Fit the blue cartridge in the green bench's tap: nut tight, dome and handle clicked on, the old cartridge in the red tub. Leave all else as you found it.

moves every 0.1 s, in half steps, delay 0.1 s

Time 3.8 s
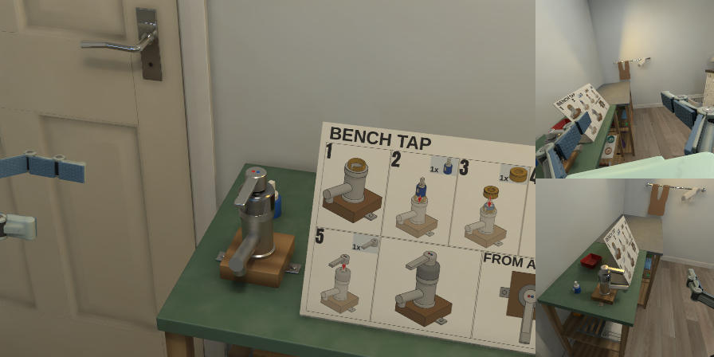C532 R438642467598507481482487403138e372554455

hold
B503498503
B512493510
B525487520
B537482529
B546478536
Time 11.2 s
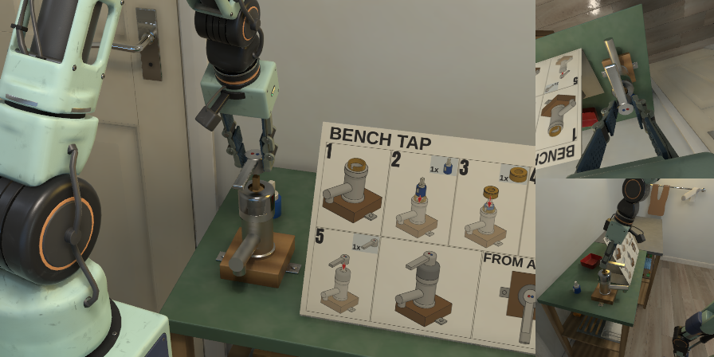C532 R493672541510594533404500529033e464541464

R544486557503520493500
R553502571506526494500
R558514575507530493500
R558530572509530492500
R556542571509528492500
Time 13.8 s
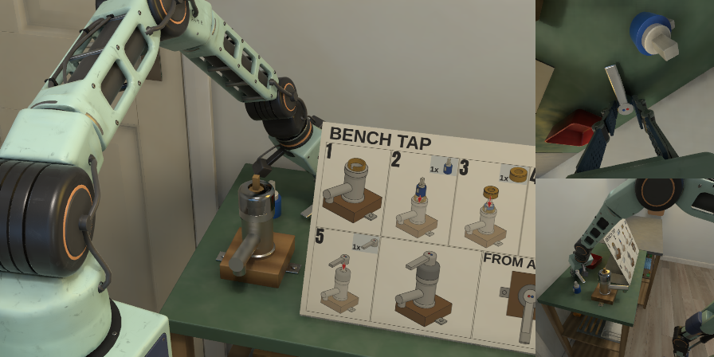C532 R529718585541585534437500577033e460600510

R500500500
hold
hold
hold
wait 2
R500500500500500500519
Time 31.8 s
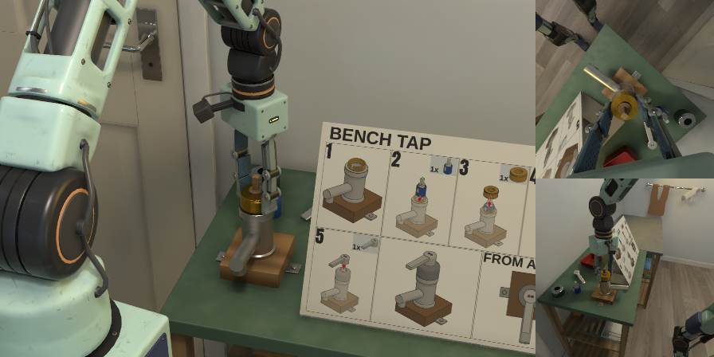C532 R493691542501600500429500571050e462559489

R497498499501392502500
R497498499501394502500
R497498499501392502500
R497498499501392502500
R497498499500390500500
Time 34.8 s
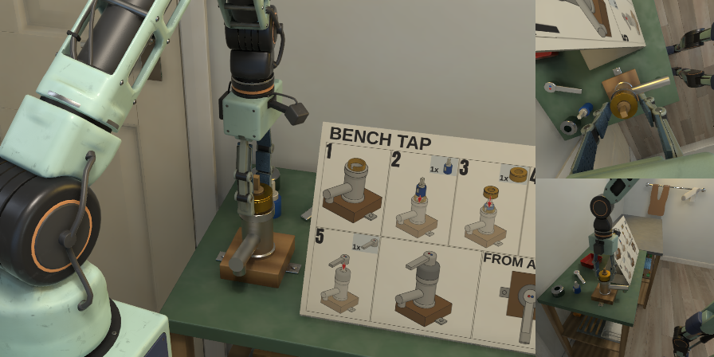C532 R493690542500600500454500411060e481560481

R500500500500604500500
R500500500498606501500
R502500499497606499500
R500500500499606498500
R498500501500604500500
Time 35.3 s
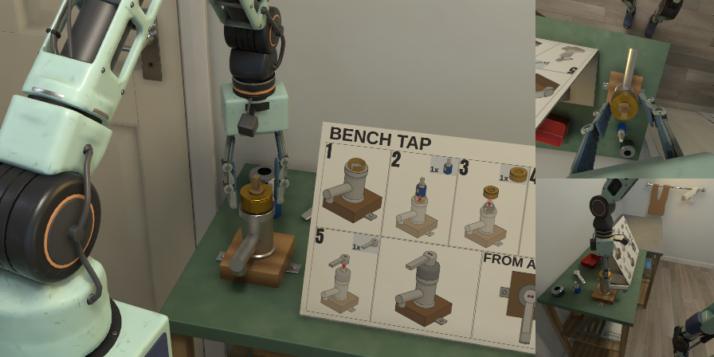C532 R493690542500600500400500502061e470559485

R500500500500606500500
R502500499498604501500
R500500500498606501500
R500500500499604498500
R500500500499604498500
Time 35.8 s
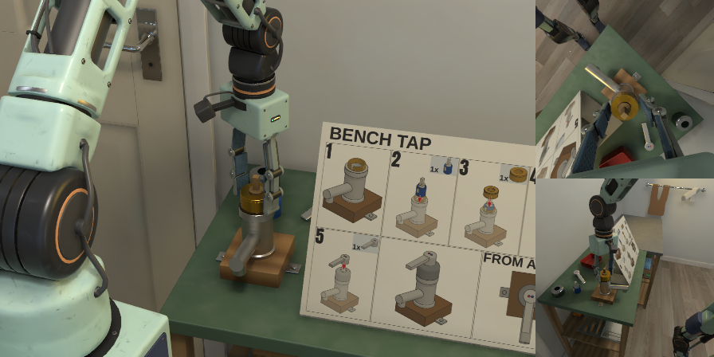C532 R493690542500600500441500581061e463559489

R500502500500604500500
R500502500500606500500
R499500498500606500500
R500500500500604500500
R500500500498604501500
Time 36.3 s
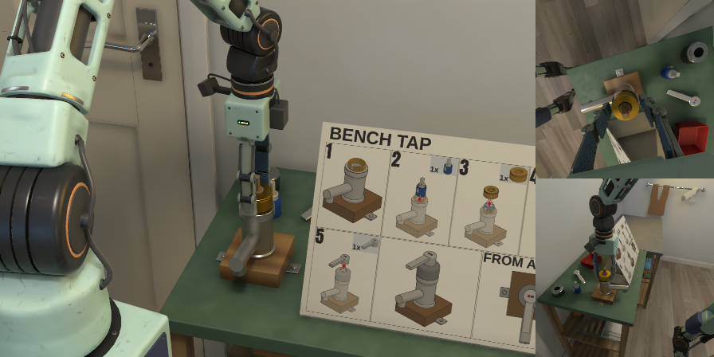C532 R493690542500600501546500589060e451561493

R501500502498606501500
R500500500499606498500
R502500499499604498500
R499502498500604500500
R500502500500604500500
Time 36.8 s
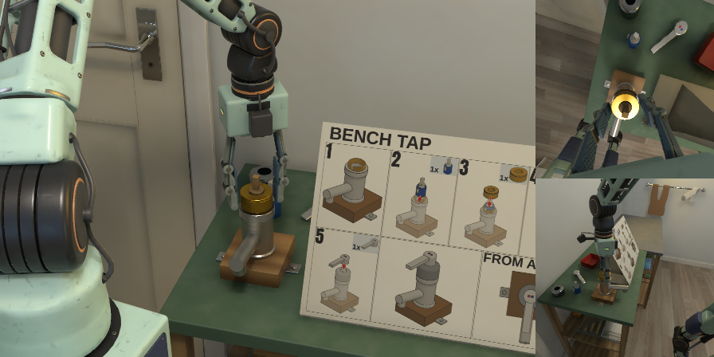C532 R493690542500600500598500518061e443565497

R500500500500604500500
R501500502499606498500
R500502500498598501500
R500500500500562500500
hold
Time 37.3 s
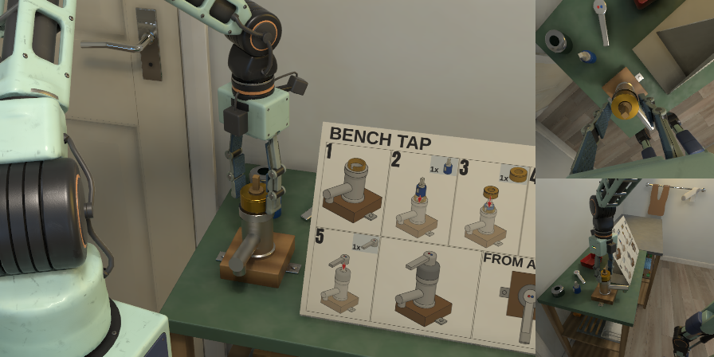C532 R493690543500600500572500431061e435570500

hold
R500500500500500500500
hold
R500500500500500500460
R502500499500500500460
R502500499500500500460
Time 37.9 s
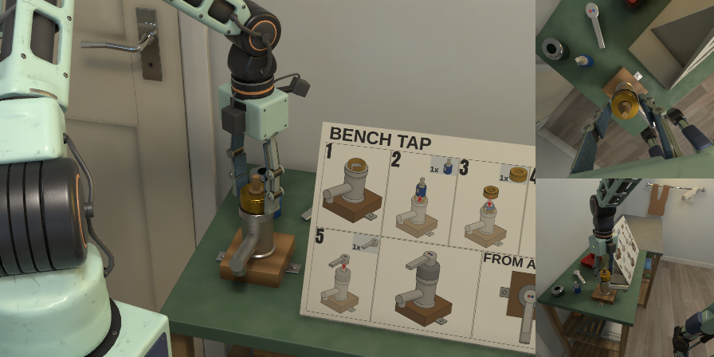C532 R493690542500600500569500428057e434571501

R500500500500500500460
R500500500500500500490
R500500500500500500490
R500500500500492500490
R500500500500452500500
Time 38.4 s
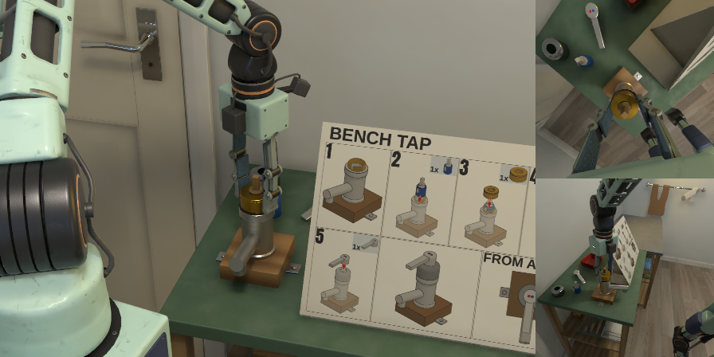C532 R493690542500600500569500428051e434571501

R500500500500412500500
R500500500500394500500
R498500501500392500500
R498500501500392500500
R498500501500390500500
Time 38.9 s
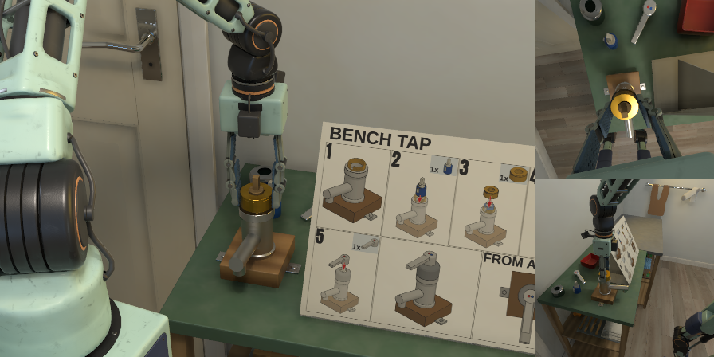C532 R493690542500600500600500495051e441566498

R498500501500390500500
R498500501501390502500
R497500499501392502500
R497500499501392502500
R496500500501392502500
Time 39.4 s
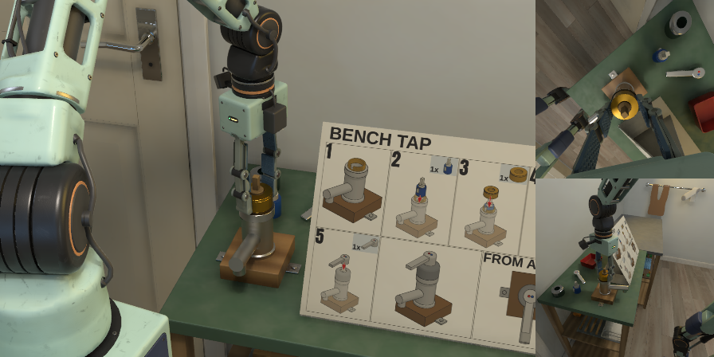C532 R494690542501600500545500589051e452561493

R496500500501392502500
R496500500501392502500
R496500500501390502500
R494500499499390503500
R496500498499392503500
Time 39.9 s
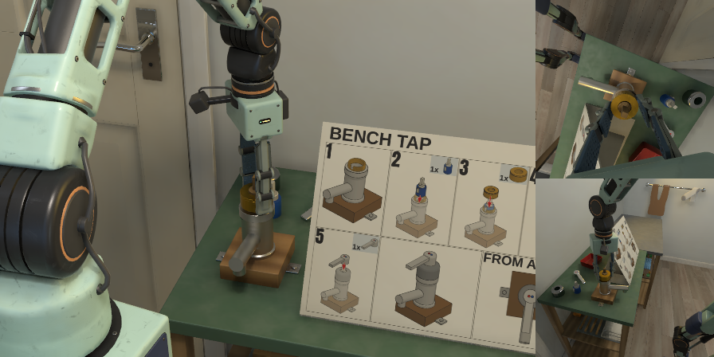C532 R494690543501600500445500584051e462559489

R496500498499392503500
R496500498501392502500
R496498498501392502500
R496498498499392503500
R496498498498392501500
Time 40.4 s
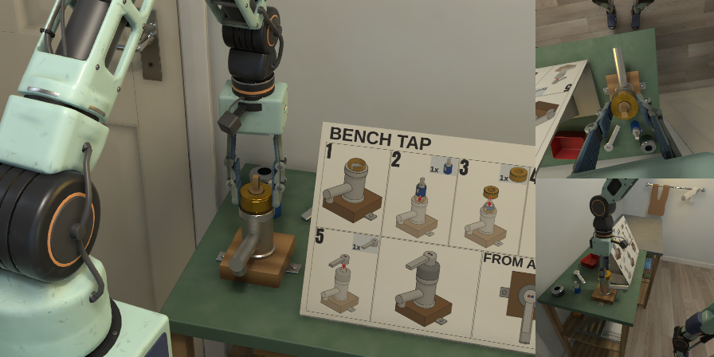C532 R494690543501600501400501496051e472559484

R496498498500390500500e529504487
R496498498501392502500
R496498498501392502500
R497498499501392502500
R497498499500394500500
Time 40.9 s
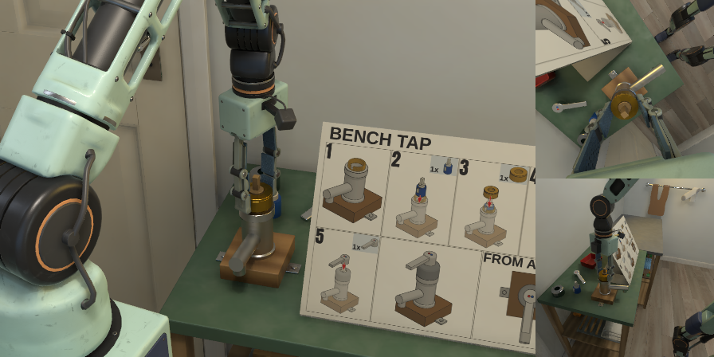C532 R493690543500600500445500416051e479560481

R497498499500392500500
R497498499501392502500
R497498499501392502500
R497498499501396502500
R498498501501416502500
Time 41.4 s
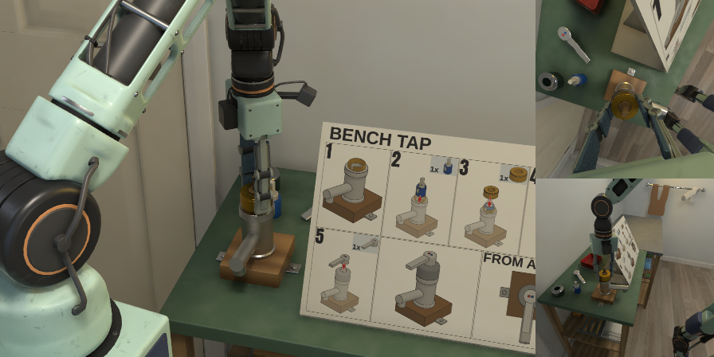C532 R493690542501600500544499410051e489563477

R498498501501440502500
R498498501501464502500
R498498501501480502510
R497498502501492502509
hold
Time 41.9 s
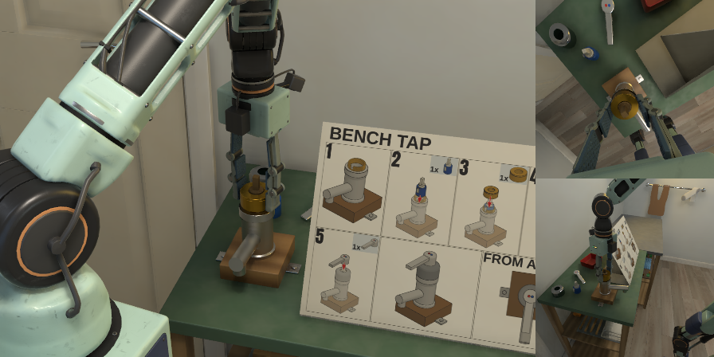C532 R493690542501600499583499444052e493565475

R501500497
R502500496500508500500
R501502497500546500500
R500502500498586501500
R498500501498602501500
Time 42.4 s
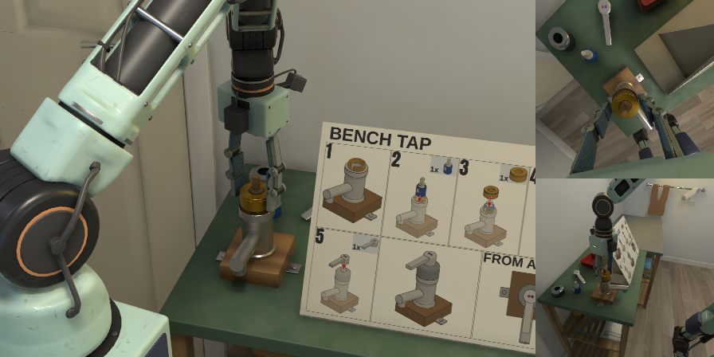C532 R493690542500600500567500426060e491564476

R500500500500606500500
R500500500500606500500
R500500500498606501500
R500500500498604501500
R500500500497606499500
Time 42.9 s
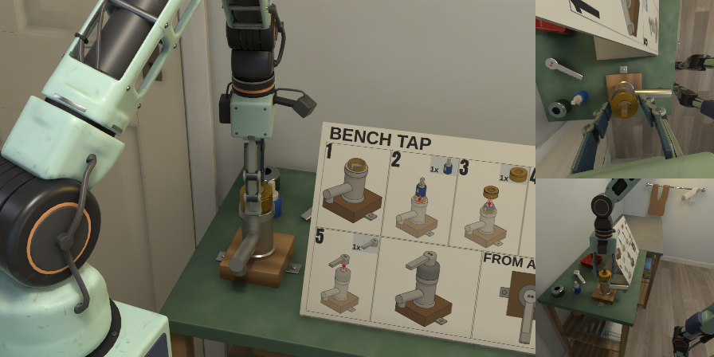C532 R493690542499600500473500404060e482560480

R500500500497606499500
R500500500499606498500
R500500500500604500500
R500500500500606500500
R500500500498604501500
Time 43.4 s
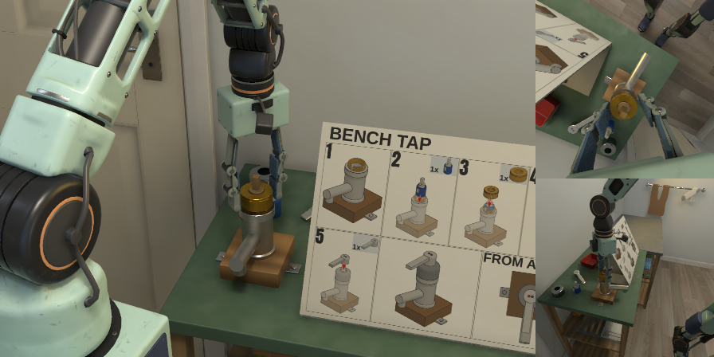C532 R493690542500600500404500473060e472558484

R500500500498604501500
R500500500499606498500
R500500500499604498500
R500500500500604500500
R502500499498606501500
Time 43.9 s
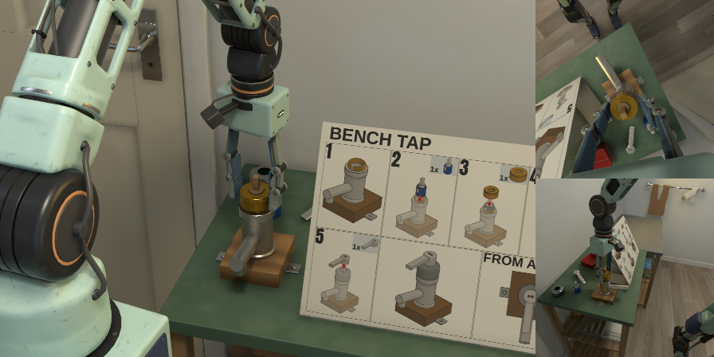C532 R493690542500600500426500567060e463558488

R500500500498604501500
R500500500500604500500
R500502500499606498500
R500502500499606498500
R500500500500606500500
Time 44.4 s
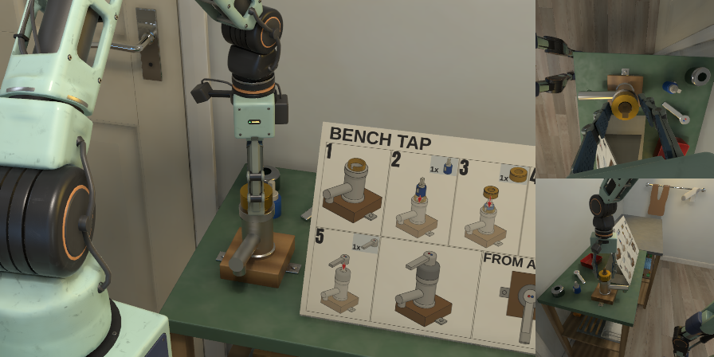C532 R493690542500600500518500598060e453561492

R500500500500604500500
R500500500500604500500
R500502500500606500500
R502500499500606500500
R500500500498604501500
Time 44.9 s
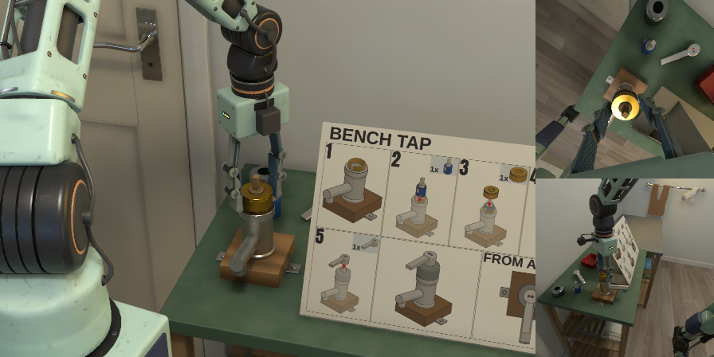C532 R493690542500600500589500546060e446563495

R500500500497604499500
R500502500499606498500
R500500500500606500500
R501500497500598500500
R500500500500560500500
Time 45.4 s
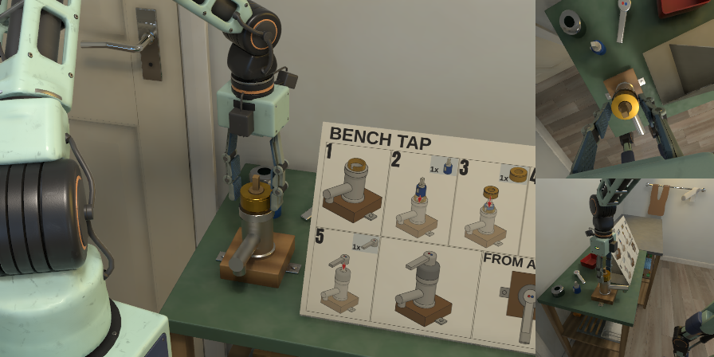C532 R493690542500600500581500441060e435570500

hold
hold
hold
R500500500500500500460
R500500500500500500460
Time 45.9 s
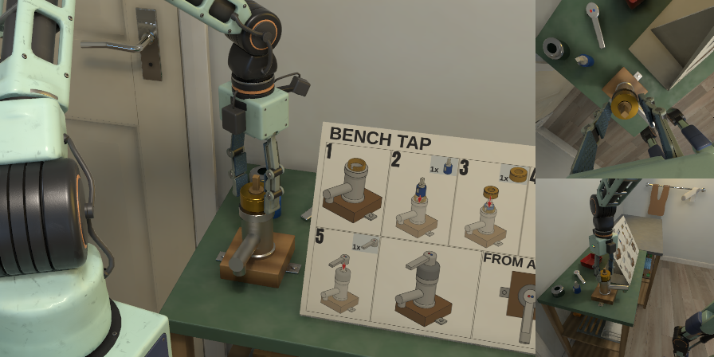C532 R493690542500600500570500428060e435570500

R500500500500500500460
R500500500499500498460
R500500500500500500490
R500500500500500500490
R500500500500474500490
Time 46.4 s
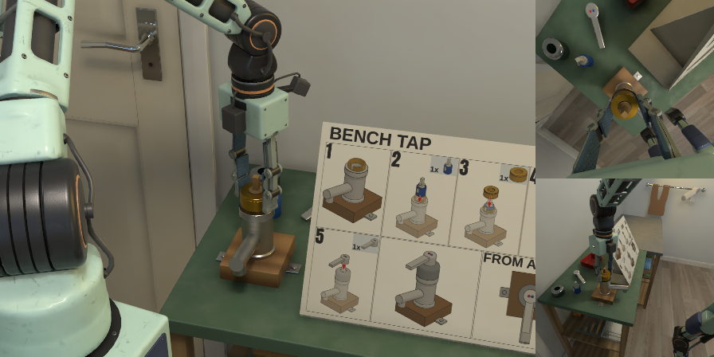C532 R493690542500600500569500428050e435570500

R500500500500430500500e515488493
R500500500500400500500
R500500500500394500500
R498500501500392500500
R498500501500392500500
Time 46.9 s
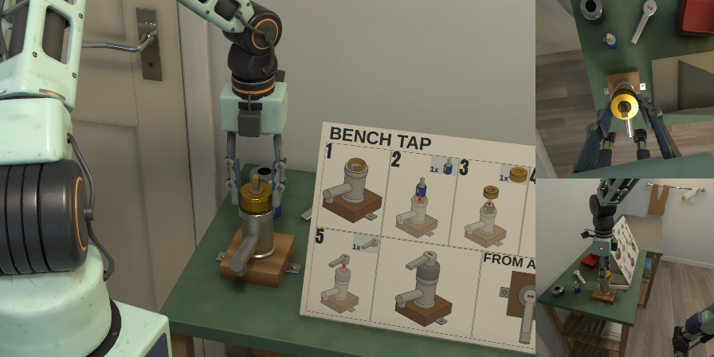C532 R493690542500600500600500495050e440567498

R498500501501390502500
R498500501501390502500
R498500501501392502500
R496500500501392502500
R496500500501392502500
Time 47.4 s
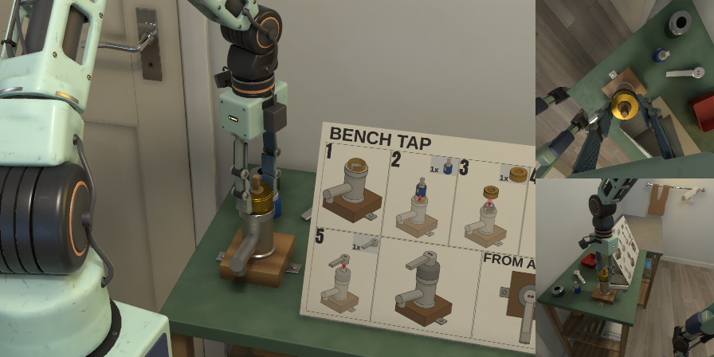C532 R494690542501600500554500584050e449562494

R496500500501392502500
R496500500501390502500
R496498500501390502500
R494498499499392503500
R494498499499392503500
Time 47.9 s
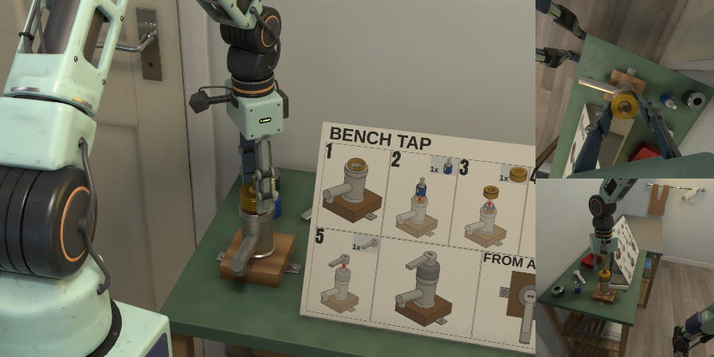C532 R494690543501600500445500583050e461559489

R494498499499392503500
R496498498501392502500
R496498498501392502500
R496498498499392503500
R496498498498394501500
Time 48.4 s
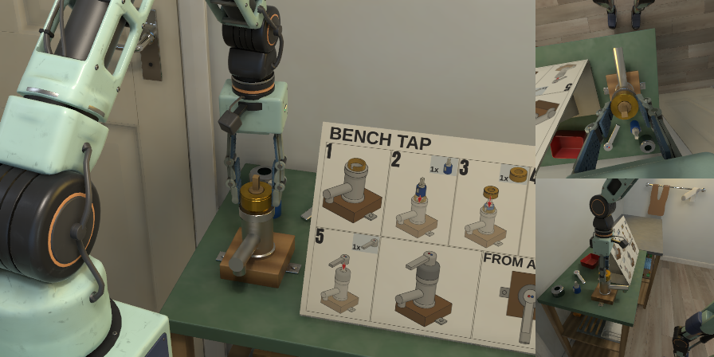C532 R494690543501600500400501495050e471558485

R496498498498392501500
R496498498501392502500
R496496498501390502500
R496496498501392502500
R497496499501392502500
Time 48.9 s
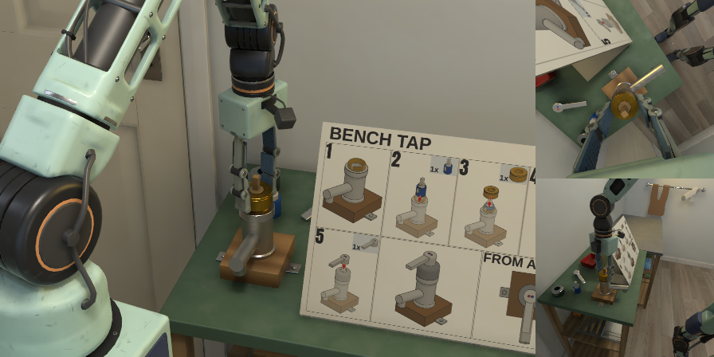C532 R493690543500600500454500411050e480560480

R497494499501392502500
R497494499501392502500
R497492499501392502500
R497492499503392501500
R498490501503392501500
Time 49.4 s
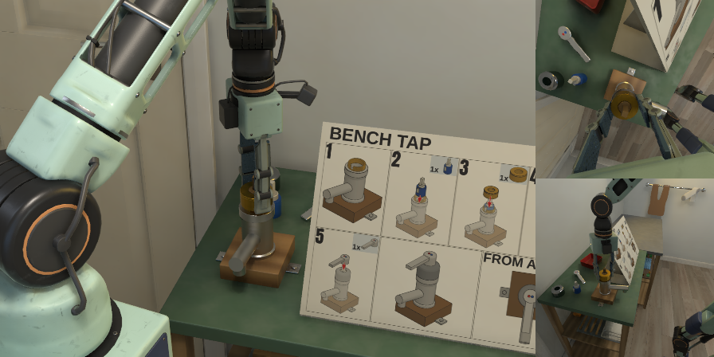C532 R493689542500600500553500415050e490563476

R498496501502390499500e528514485
R500500500500416500500
R502500499500462500500
hold
hold
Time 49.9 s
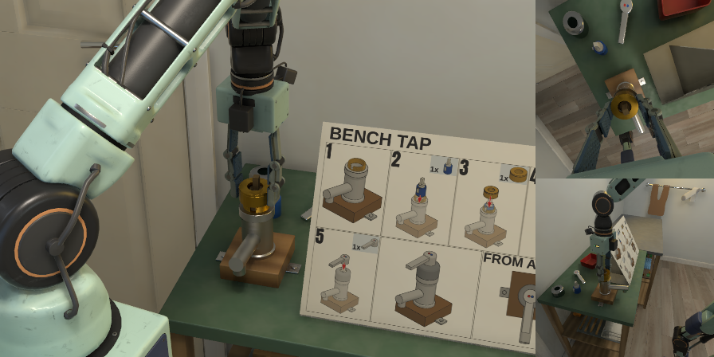C532 R493689543501600500592500460050e495565473

R499484498
R499464498
R499442498
R498430497498506501500
R487438487498520501500
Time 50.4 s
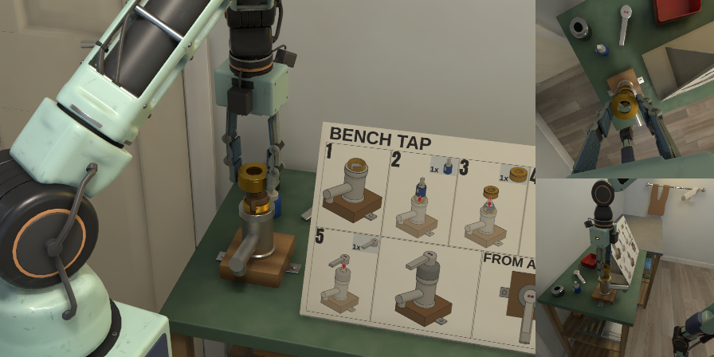C532 R493679542501600500591499459050e493561470

R474456473498538501500
R458482458500560500500
R448506445498576501500
R444534443498580501500
R445556445498578501500
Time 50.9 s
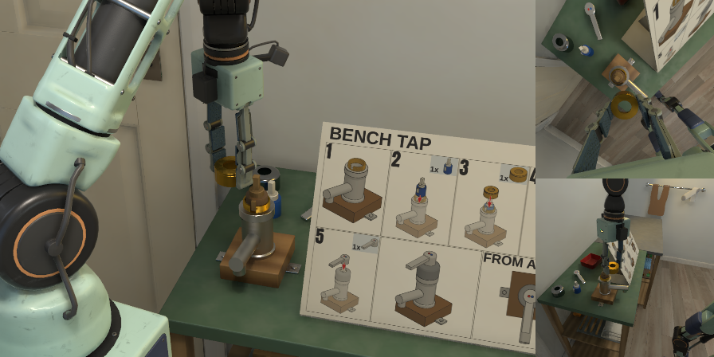C532 R483674532500600500559500419050e483550464

R453572449498570501500
R459578457498560501500
R466586464498550501500
R473590472499542498500
R480592479499530498500
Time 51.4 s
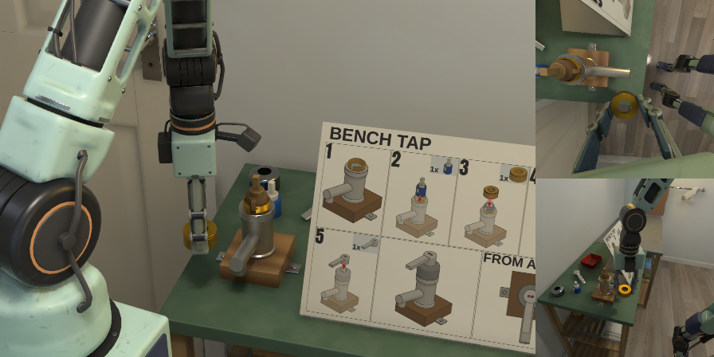C532 R471695520499600500504500400050e475550472

R486590485500520500500
R492576491500510500500
R497558495
R499536498
R500514500
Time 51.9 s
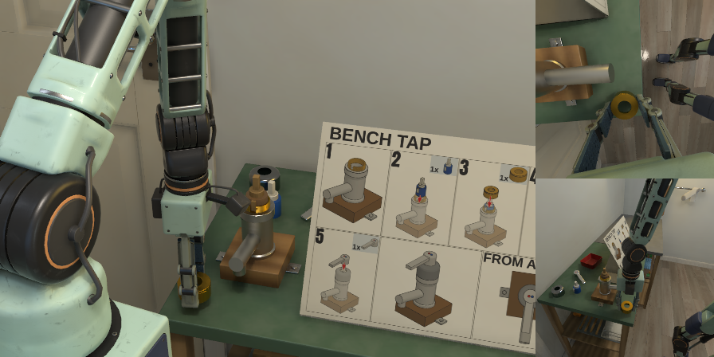C532 R469717517500600499491499400050e472564489

R500502500
R500500500
R500500500500502500500
hold
hold
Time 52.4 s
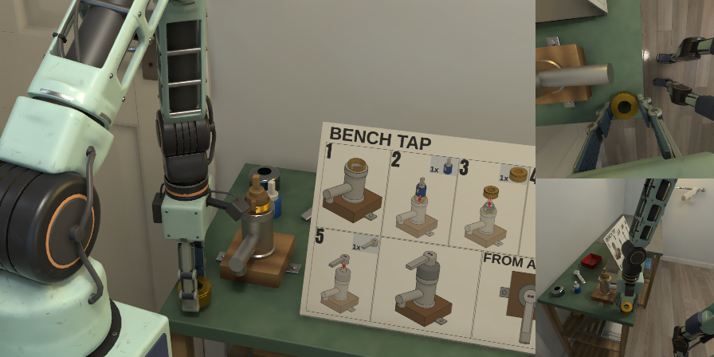C532 R469718517500600500490500400050e471565490

hold
R500504500
R500508500
R500510500
R500510500
R500510500
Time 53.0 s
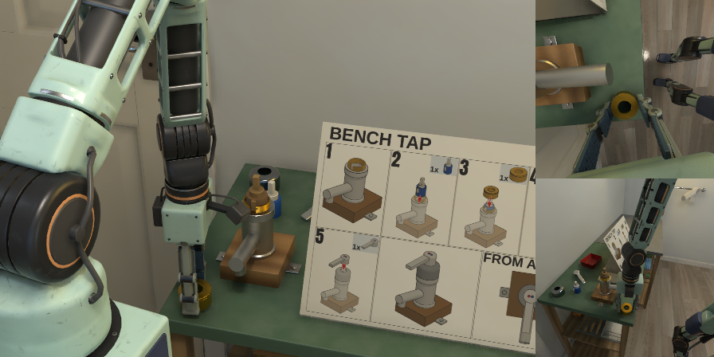C532 R469719517500600500490500400050e471566491

R500510500
R500510500
R500510500
R500498500
hold
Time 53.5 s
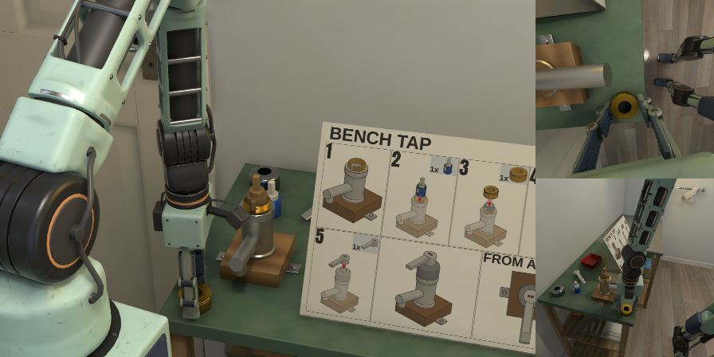C532 R469721517500600500490500401050e471568492

R500500500
hold
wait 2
R500500500500500500519
hold
hold
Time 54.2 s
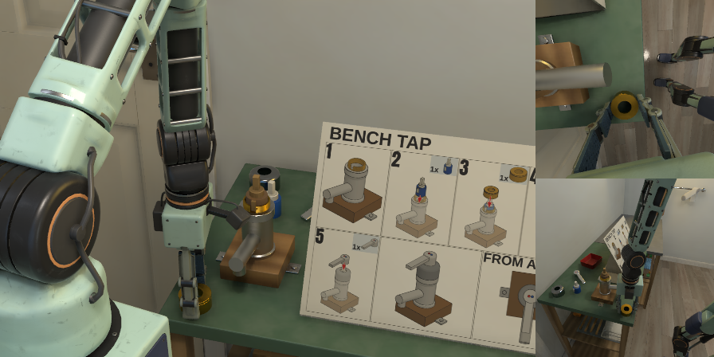C532 R469721517500600500490500400054e471568492

hold
hold
hold
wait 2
R500482500
R501462502
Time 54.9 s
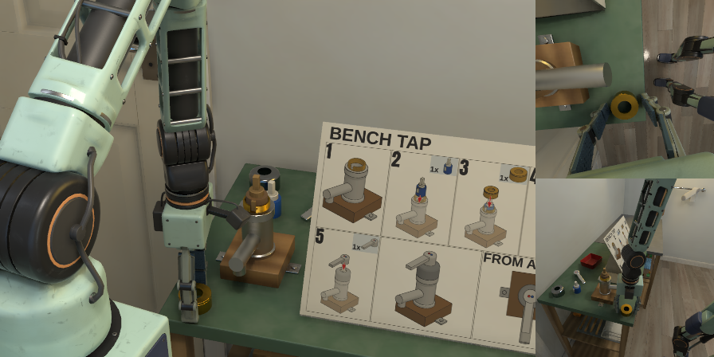C532 R469720517500600500490500400069e471566491

R501438502502502499500
R502418503502506499500
R509406506504518500500
R515402512507532500464
R521402520510546501500
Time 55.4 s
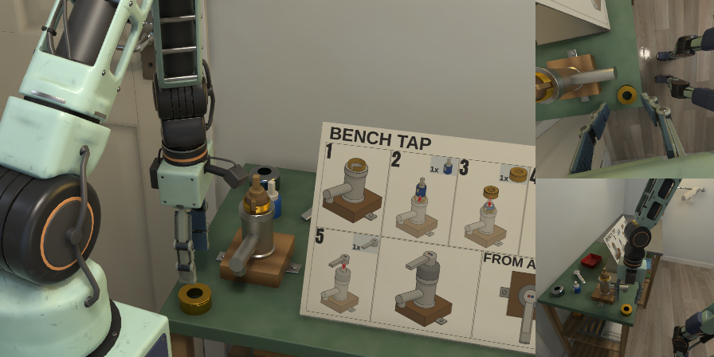C532 R471697519501600504477504403069e470550475

R528402523513560502500
R534406528515570502500
R536412532519578505500
R540428534521582508500
R543442535523584511500
